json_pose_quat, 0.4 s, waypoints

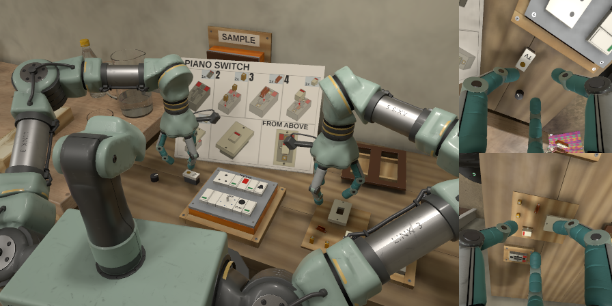R 378 -292 139, 0 0 -100, 86 -51 0, 56, tips 0 -36 146, 31 18 147, -31 18 146. L 478 79 102, 1 0 -100, -66 -75 0, 51, tips 0 34 147, 29 -17 147, -29 -17 147. Base. Camera -273 -247 707, 78 21 -59, 23 -97 -4
{"right": {"position": [0.378, -0.292, 0.139], "rotation": [0.002, 0.870, 0.494, -0.001], "gripper": 0.056, "thumb": [0.000, -0.036, 0.146], "index": [0.031, 0.018, 0.147], "middle": [-0.031, 0.018, 0.146]}, "left": {"position": [0.478, 0.079, 0.102], "rotation": [0.000, -0.936, 0.353, -0.003], "gripper": 0.051, "thumb": [0.000, 0.034, 0.147], "index": [0.029, -0.017, 0.147], "middle": [-0.029, -0.017, 0.147]}, "base": [0.000, 0.000, 0.000]}

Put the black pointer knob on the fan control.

{"right": {"position": [0.377, -0.292, 0.139], "index": [0.031, 0.018, 0.146], "middle": [-0.032, 0.017, 0.146]}, "left": {"position": [0.490, 0.178, 0.059], "rotation": [0.001, -0.937, 0.350, -0.002]}}
